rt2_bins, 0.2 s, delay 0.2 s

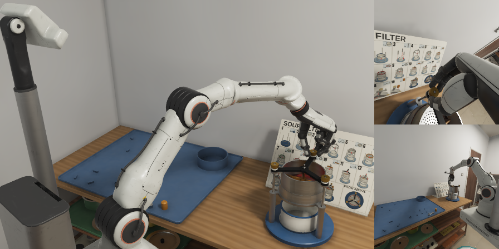R 828 -144 273, 0 0 -100, 82 -58 0, 20, tips 18 40 176, 34 81 179, 8 81 177, -14 61 79, -31 59 72. Base. Camera -442 -795 1036, 63 65 -42, 71 -71 -4

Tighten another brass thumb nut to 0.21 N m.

0 128 128 128 128 128 128 187 129 123 128 128 139 127 128 138 128 128 126 132 128 127 131 128 128 128
